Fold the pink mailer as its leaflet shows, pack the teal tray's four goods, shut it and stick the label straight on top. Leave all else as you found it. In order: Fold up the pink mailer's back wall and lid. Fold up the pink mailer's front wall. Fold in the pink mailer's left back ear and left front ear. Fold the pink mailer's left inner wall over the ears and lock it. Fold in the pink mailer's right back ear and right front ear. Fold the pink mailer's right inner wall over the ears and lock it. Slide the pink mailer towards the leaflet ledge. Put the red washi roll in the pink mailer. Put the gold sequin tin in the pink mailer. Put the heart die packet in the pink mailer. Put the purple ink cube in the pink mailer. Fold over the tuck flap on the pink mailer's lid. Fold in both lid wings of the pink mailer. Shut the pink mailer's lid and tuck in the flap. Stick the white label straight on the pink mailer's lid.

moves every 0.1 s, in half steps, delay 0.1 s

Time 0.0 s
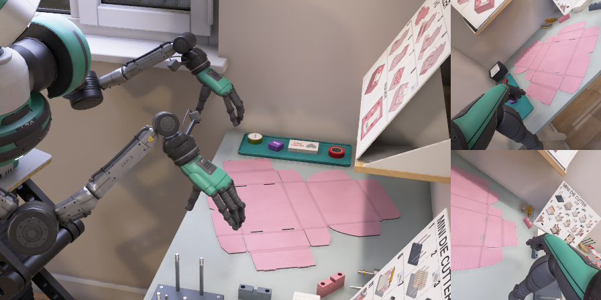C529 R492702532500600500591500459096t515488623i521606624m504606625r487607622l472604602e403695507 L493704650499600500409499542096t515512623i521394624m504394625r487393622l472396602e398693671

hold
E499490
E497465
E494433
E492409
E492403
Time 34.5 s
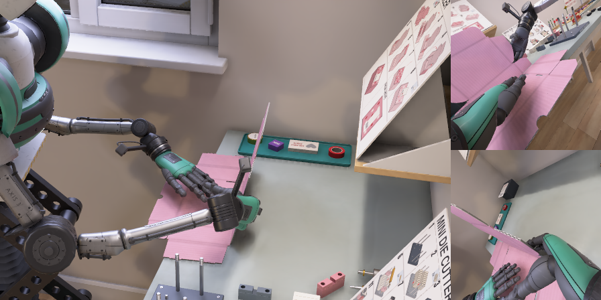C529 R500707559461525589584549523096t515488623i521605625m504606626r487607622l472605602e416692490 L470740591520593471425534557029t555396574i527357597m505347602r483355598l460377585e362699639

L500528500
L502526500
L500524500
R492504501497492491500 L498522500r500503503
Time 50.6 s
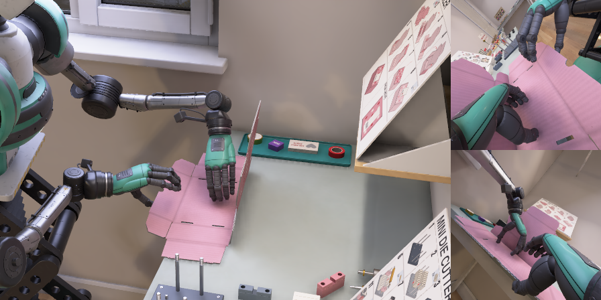C529 R462720581572568514567427513065t515505624i521584626m504585625r488585622l472587610e389700487 L493729596512599498511501599060t515491625i521417626m504415625r487415622l473416611e416688648

R532462491500522500500t499507500 Li501496500
R536468492500522500500t499509500
R540476493500522502500t500511500
R544484491500524502500t500512500 Lt499501500
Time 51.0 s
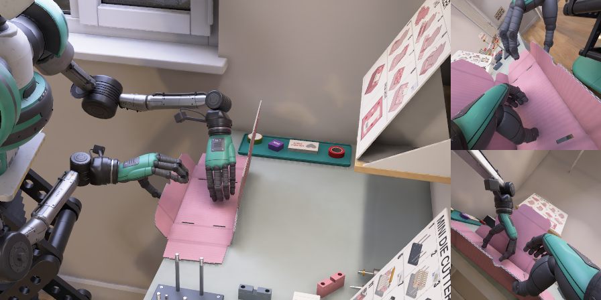C529 R468712579573568502568427502066t514504624i521584626m504585625r488585622l472587610e390702495 L493729596513599498511501599059t515490624i520416625m504415625r487415622l473416611e416688648

R544492490500526502500t500513500
R544500490500528500500 Li501496500
R544506490500530500500t500512500
R543514489498530500500
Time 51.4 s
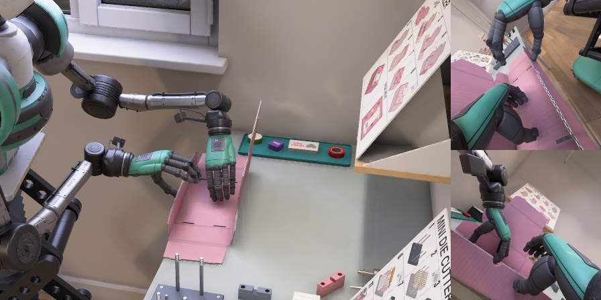C529 R476712576571569489568428488061t514508624i521584626m504585625r488585622l472587610e392703505 L493729596513599498510500599059t515490624i520416625m504415625r487415622l473416611e416688648

R538518490498528502500t501510500
R534522492499528504500e520494546 Lt500502500i503497501
R530524491501524504500t502508500e528492537
R521520494501516504500t502506500e523492522 Lt500503500i503498501
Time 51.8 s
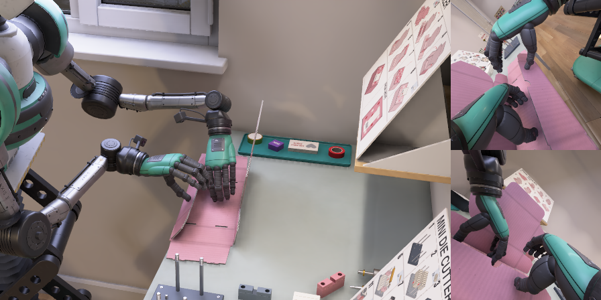C529 R482715574566571476566429476057t514513624i521584626m504585625r488585622l472587610e396702514 L493729596513599498510501599059t515490624i520415626m504415625r487415622l473416611e416688648

Li503498500
Rt503504500
Rt503503500
Rt503502500 Li503499500
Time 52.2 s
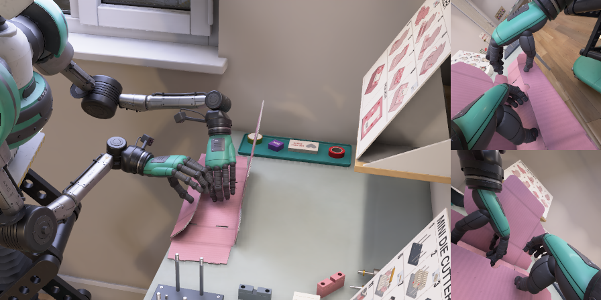C529 R482715574565572475567430473056t514513624i521584626m504585625r488585622l472587610e397701516 L493729596513599498510501599060t514490624i521415625m504415625r487415622l473416611e416688648

Lt501503500
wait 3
Li502500501
hold
hold
Lt502503500
hold
Li501500500
hold
Lt502503501
hold
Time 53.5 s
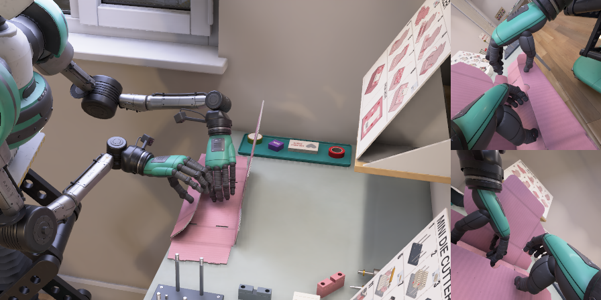C529 R482715574565572475567430473056t514513624i521584626m504585625r488585622l472587610e397701516 L493729596513599497511501599061t514491624i521415625m504415625r487415622l473416611e416688648

Li501501501
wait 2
Lt501499500i500502500m500501500
Lt501493500i500505500m500503500
Lt501487499i500508500m500504500
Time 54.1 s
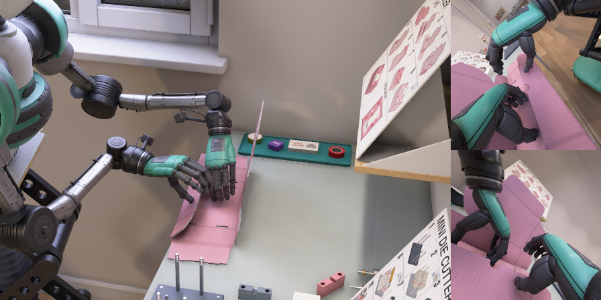C529 R482715574565572475567430473056t514513624i521584626m504585625r488585622l472587610e397701516 L493729596513599498511501599060t514491625i521416626m504415625r487415622l473416611e416688648

hold
Lt502490499i500507499
Lt502497500i500505500m500499500
Lt502500500i501504500
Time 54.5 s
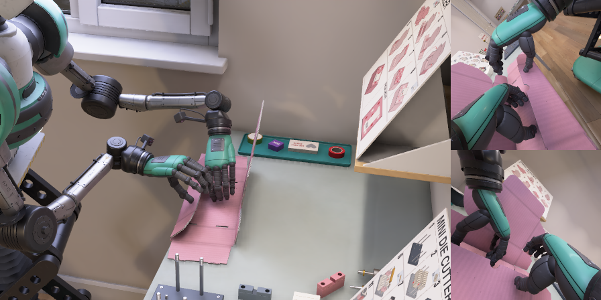C529 R482715574565572475567430473056t514513624i521584626m504585625r488585622l472587610e397701516 L493729596513599498511501599052t514484624i520416625m504419625r487415622l473416611e416688648

Lt502502500i501502500m500498500
Lt501503500
Lt501504500i501501500
Lm500499500
Lt501504501
hold
Lt501505501
hold
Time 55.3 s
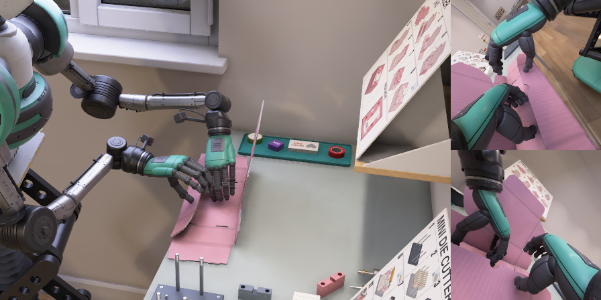C529 R482715574565572475567430473056t514513624i521584626m504585625r488585622l472587610e397701516 L493729596513599498511500599053t514485624i520416625m504416625r487415622l473415610e416688648

hold
Ll500498499
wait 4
R508508499498498498500
R504498499499484496500
R498488498497470493500
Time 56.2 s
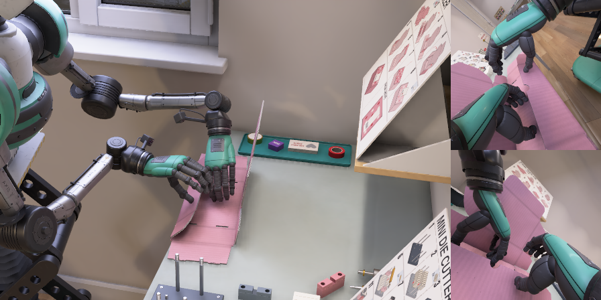C529 R482715574566571477567430476057t515513624i521584626m504585625r488585622l472587610e397701514 L493729596513599498511500599053t514485624i520416625m504416625r487415622l474417611e416688648

R488486498497466495500
R479488502499470496500
R472494507500474498500
R470496509498474498500
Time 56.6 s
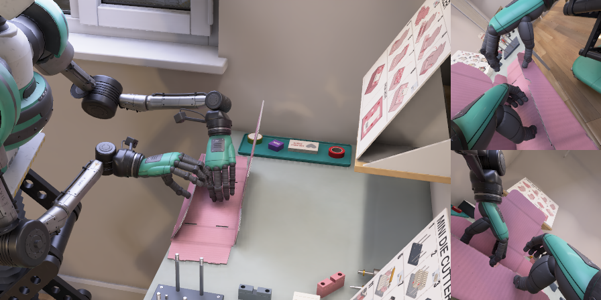C529 R479711575571569489568428489055t517514624i521584626m504585625r488585622l472587610e396702504 L493729596513599498511500599054t514485624i521416625m504416625r487415622l474417611e416688648

R468500509498474500500
R470502507500476500500
R481504505
R493504503500494500500
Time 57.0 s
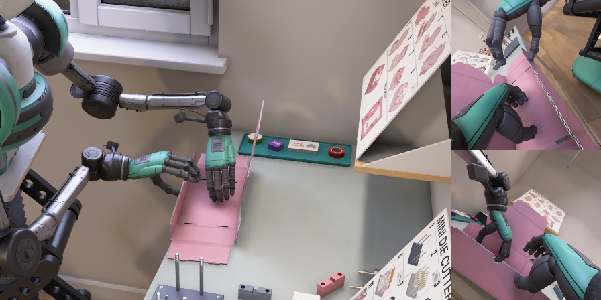C529 R472711577573569501569427501054t517515624i521584626m504585625r488585622l472587610e393701494 L493729596513599498511500599054t514485624i521416625m504416625r487415622l474417611e416688648

R502502502
hold
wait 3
R506502503
hold
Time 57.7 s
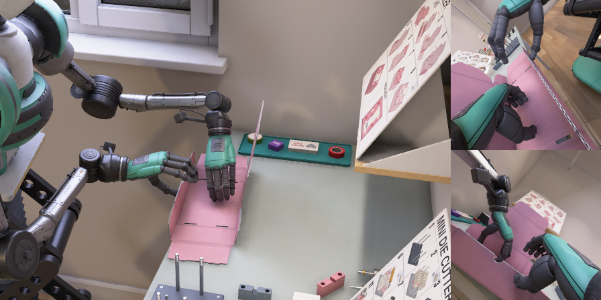C529 R472711577573569502569427502054t517515624i521584626m504585625r488585622l472587610e393701494 L493729596513599498511500599053t514485624i521416625m504416625r487415622l474417611e416688648

hold
hold
R511504496507500532500e505500505
R519508493515502566500e511502516
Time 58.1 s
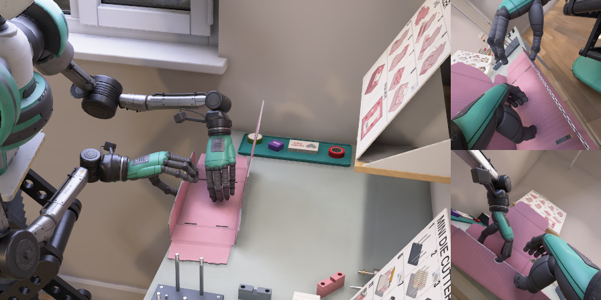C529 R473712577572569502569428502055t517515624i521584626m504585625r488585622l472587610e393701494 L493729596513599498511500599053t514485624i521416625m504416625r487415622l474417611e416688648

R525510494520500583500e519502532
R525514496520500585500e532498538
R521518498523496579500e555486522
R518524501524494571500e574474497
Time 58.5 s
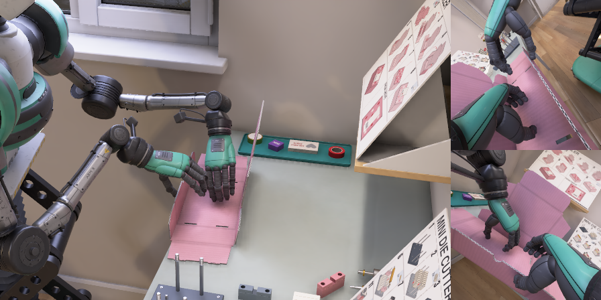C529 R475715576525596513597476495055t517515624i521584626m504585625r488585622l472586610e397701499 L493729596513599498511500599053t514485624i521416625m504416625r487415622l474417611e416688648

R514540500520494560500e571470478
R512550500514494549500e551476485
R508546499507496530500
R504532501
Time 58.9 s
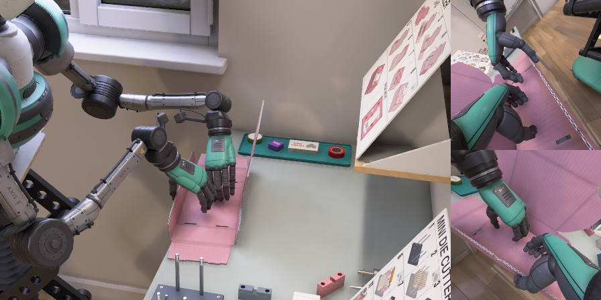C529 R476723576486596525599515499055t517515624i521584626m504585625r488585622l472586610e409697498 L493729596513599498511500599053t514485624i521416625m504416625r487415622l474417611e416688648

R502522500
R502520500
R502514500
hold
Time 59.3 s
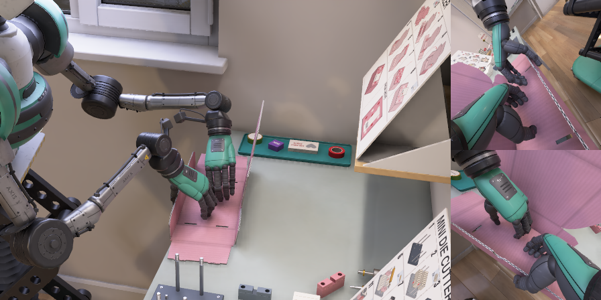C529 R476726576485596525599516499054t517515624i521584626m504584625r488584621l472587610e409697497 L493729596513599498511500599053t514485624i521416625m504416625r487415622l474417611e416688648

Rr499502501
Rm500502501r499503501
R500512500499500504500r498505502
R498516502499500496500m500503501 L499504506
R496522501496500479500r498506501 L497480506
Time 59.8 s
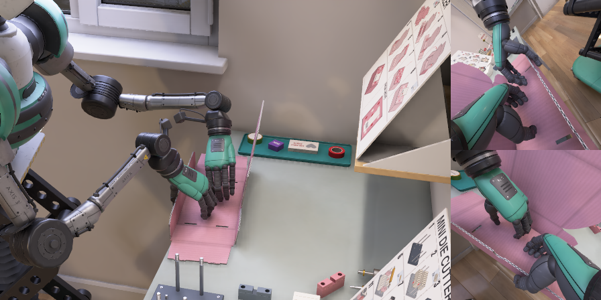C529 R476726576487596524599514499054t517515624i521584626m504584626r487583622l472587610e409697497 L493729596513599499511500599055t514486624i521416625m504416625r487415622l474417611e416688648

R492524501495500473500m500503500r498508500 L496452511500484502500
Rr498510500 L496430522496456501500t501502500i500499500m500499500
Rm499504500r499512499 L494428533495430503500
Rm499503500 L495428540493418505500t500501500e447512525
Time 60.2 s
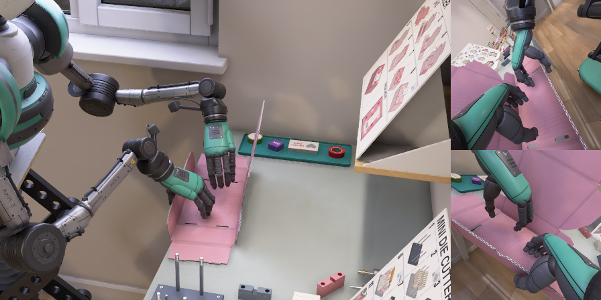C529 R476727577501598522600500499055t517515624i521584626m504585625r487586622l472587610e406698495 L492719599512599500492501600059t515490625i521416625m504416625r487415622l474417611e413688651

Rm499502500r501506500 L495440550492414509500e446512519
Rm499501501r502498501 L493462566488414512500e442512516
Rm499500502r502495501 L492478580483416515500e441512514
Rr501496501 L489486585483418517500
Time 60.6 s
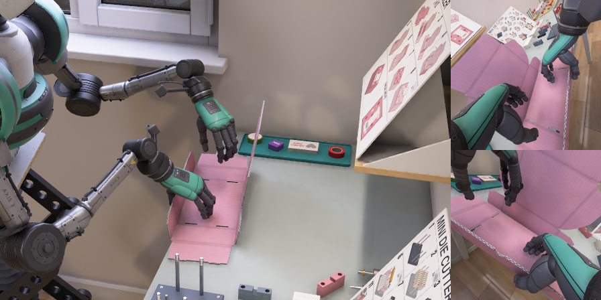C529 R476727576500598522600500499054t517515624i521584626m504585625r488591621l472587610e405698495 L490709610506600498437505578060t515490625i521416625m504416625r487415622l474417611e402690655

Rm499499503r500498500 L489484585483418517500
L489484585483416517500
Rm499501502r501498500 L505498578479424517500
L530520562471436513500
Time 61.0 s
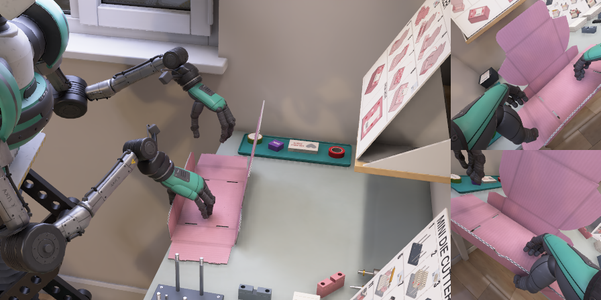C529 R476727576501598522600499499054t517515624i521584626m504583626r488588622l472587610e406698495 L488705629499599484403503525060t515490625i521416625m504416625r487415622l474417611e390693656

L557544545466450508500
Rm501501499 L576558532462460506500
Rm501502498 L586566517469472503500
Rm501503498 L590568497
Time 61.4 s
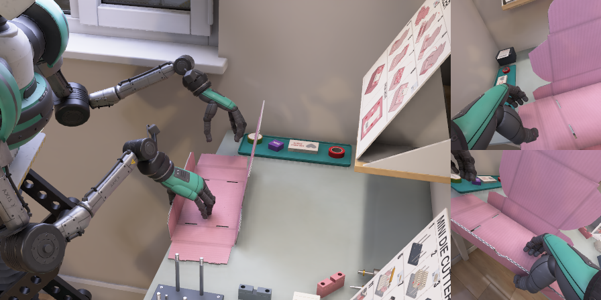C529 R476727576501598522600500499054t517515624i521584626m504584625r489587622l472587610e406698495 L499713635501593463400500497060t515490625i521416625m504416625r487415622l474417611e393695651

Rm500503499 L571558478
Rm499501501 L537538462500500498500e524506468
Rm499499501 L508526455
Rm500498502 L496520451
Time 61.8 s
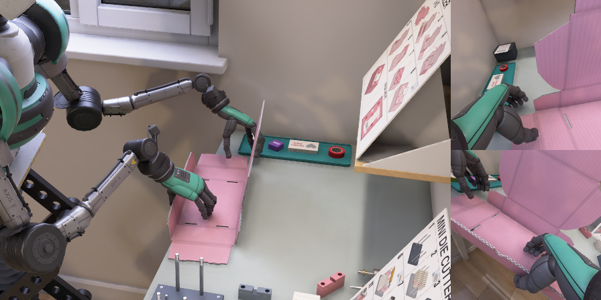C529 R476728576500598522600500499055t517515624i521584626m504586624r490587621l472587610e406698495 L511723630503591459400500493060t515490625i521416625m504416625r487415622l474417611e403695645

Rm499496502 L483514460
L464504473
Rr500499500 L447500487
Rm500496501 L443498492
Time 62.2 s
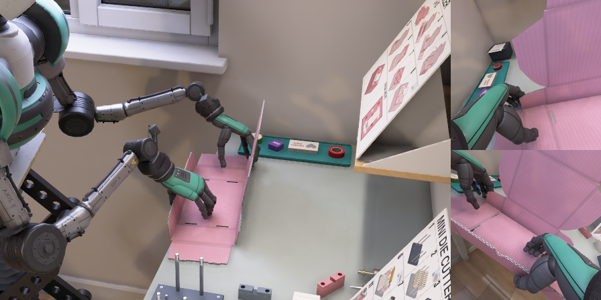C529 R477727576501598522600500499055t517514624i521584626m504585625r489586622l472587610e406698495 L504725623503591459400501493060t515490625i521415625m504415625r487415622l474417611e396699642

Rm500495501 L443500488
Rm500494501 L447502479
L455502468i500503501
L464502459
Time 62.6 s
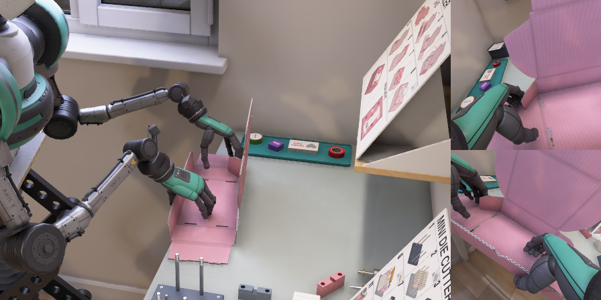C529 R477727576501598522600499499055t517514624i521584626m504584625r489586622l472587610e406698495 L494725621504591459400501493061t515490625i521414625m504415625r487415622l474417611e387700641

L477500457
L487500459i500503500
L493500468
hold
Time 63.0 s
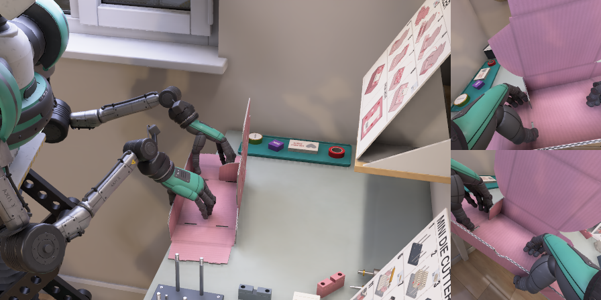C529 R477727576501598522600499499056t517513624i521584626m504584625r489586622l472587610e406698495 L490725612503591459400500493060t515490625i521416626m504415625r487415622l474417611e382702638

L505500509
L514500537
L515496566i500500499
L510488585
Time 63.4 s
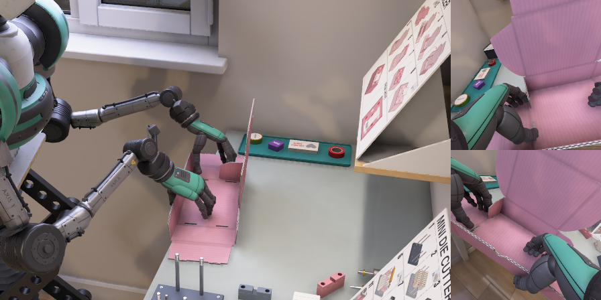C529 R477727576501597522600499499056t517513624i521584626m504584625r489586622l472587610e406698495 L491725618503591459400500493059t515490625i521418625m504415625r487415622l474417611e384701640

L500484593500498500500i500499500
L492488594500494500500
L472498578502492500500i500499500
L449508550502494500500
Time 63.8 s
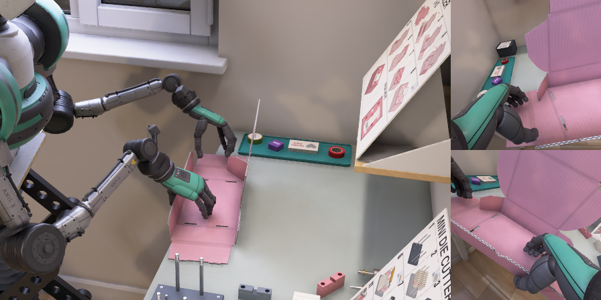C529 R477727576501598522600499499056t517513624i521584626m504584625r489586622l472587610e406698495 L489723636504591460400500490060t515490625i521416625m504415625r487415622l474417611e381698647

L446512507500496500500e444504486
L466512464
L497508445
Rm499500500 L526502454
